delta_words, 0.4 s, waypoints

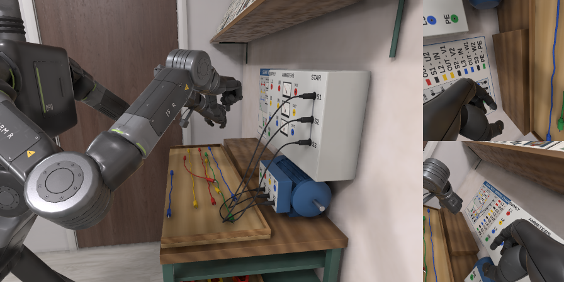R 34 120 708, 22 87 44, 46 -49 74, 14, tips 15 26 124, 15 67 126, 6 43 74, -10 40 66, -21 39 59. L 19 238 1064, 8 58 81, -96 -18 22, 11, tips 14 -28 124, 15 -65 126, 6 -44 74, -10 -40 66, -22 -39 59. Base. Camera 418, 0 28 96, 100 1 0

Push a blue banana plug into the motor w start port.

R left 100 down 70 away 98 tipaway 8 cw 10 tipleft 24 close 1t500500500i500500500m500500500r500500499l500500500 L left 33 down 71 away 136 tipnear 6 ccw 13 tipright 8t500500500i500500500m500500499r500500500l501500499 B500500500
